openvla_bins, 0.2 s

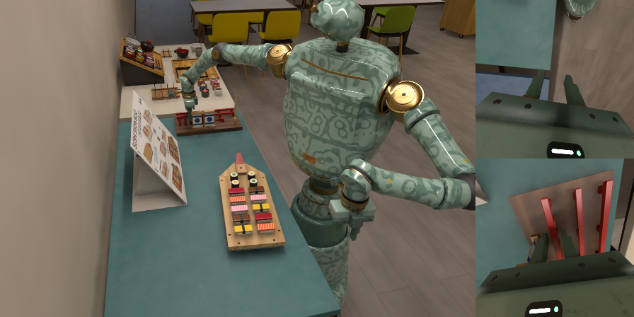R -252 -216 1860, -2 82 58, -23 -56 79, 26. L 299 217 985, -1 82 57, 99 -6 10, 39. Base. Camera 1713, 1 -82 -57

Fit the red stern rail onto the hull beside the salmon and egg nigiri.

128 128 129 128 128 128 60 128 128 128 128 128 128 90 128 128 128
